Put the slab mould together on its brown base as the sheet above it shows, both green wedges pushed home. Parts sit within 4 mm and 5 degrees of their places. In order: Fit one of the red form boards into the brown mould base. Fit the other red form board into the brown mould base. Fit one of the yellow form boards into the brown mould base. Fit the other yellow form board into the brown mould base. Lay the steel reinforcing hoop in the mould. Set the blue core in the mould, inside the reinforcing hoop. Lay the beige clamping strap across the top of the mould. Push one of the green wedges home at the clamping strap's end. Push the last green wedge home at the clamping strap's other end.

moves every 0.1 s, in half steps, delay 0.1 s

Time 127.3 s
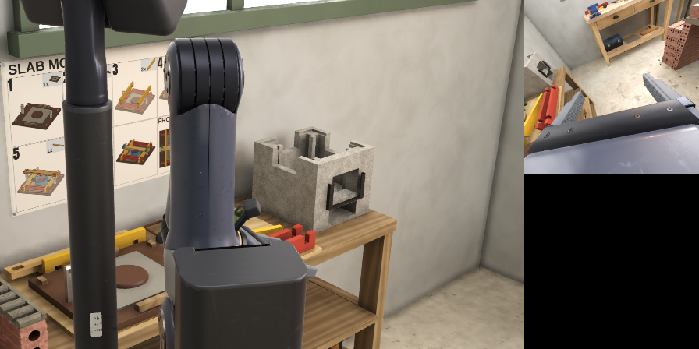C520 R525654561580536549552501414110e488557496

hold
B501498501
B503494503
B506487507
B509481510
B512475514
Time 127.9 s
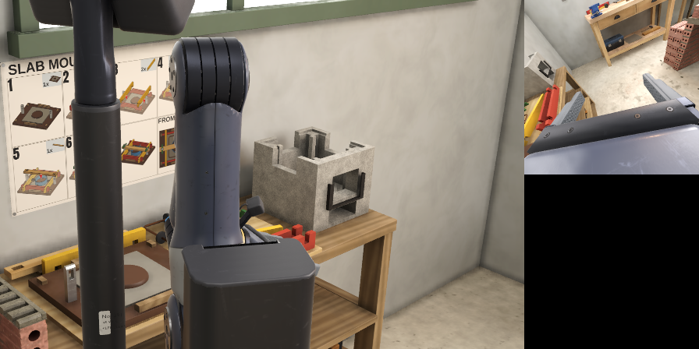C520 R527653564579536550553501415110e490557498

B515469516
B518463519
B520458522
B522454525
B524450527
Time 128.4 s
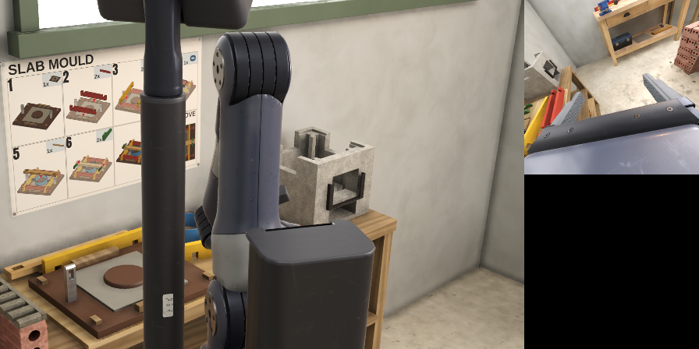C520 R537653580575536555559501419110e504557511

B526447529
B529442532
B530441532
B531438533
B531437534
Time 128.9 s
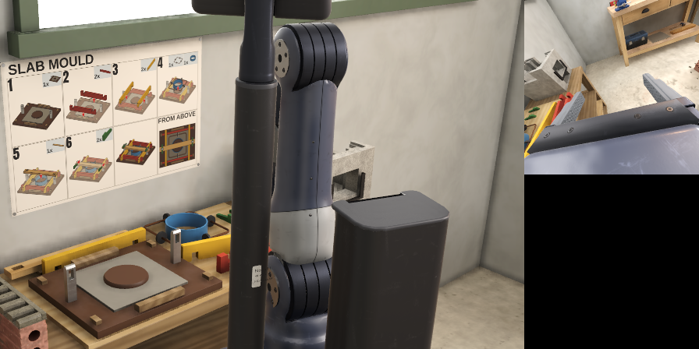C520 R548653605569536563567501426110e525557534

B532435535
B532436535
B532436535
B532437534
B530439533
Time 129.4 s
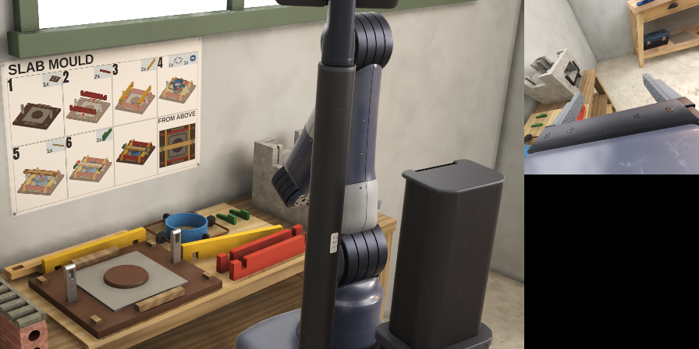C520 R560654641559536572577501436110e545557564

B530441532
B528443531
B526447529
B524450527
B522455524
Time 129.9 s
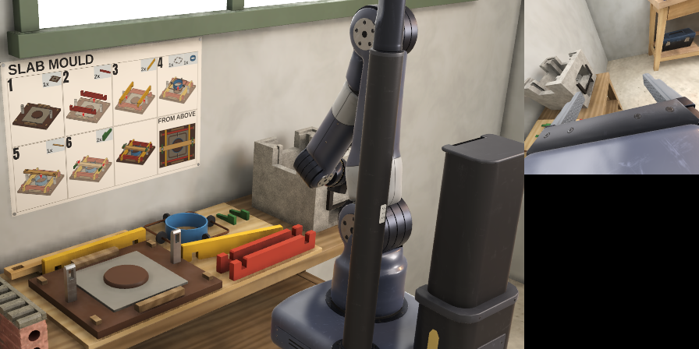C520 R566654671550536579584501446110e560557594

B519461521
B517465519
B514471516
B511476513
B508482509
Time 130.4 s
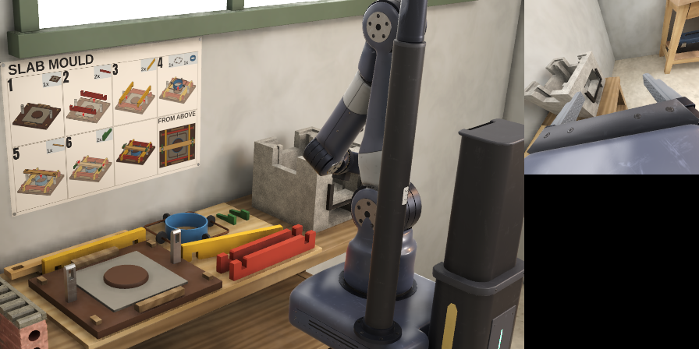C520 R567654691544536582588501452110e568557615

B506488506
hold
hold
hold
hold
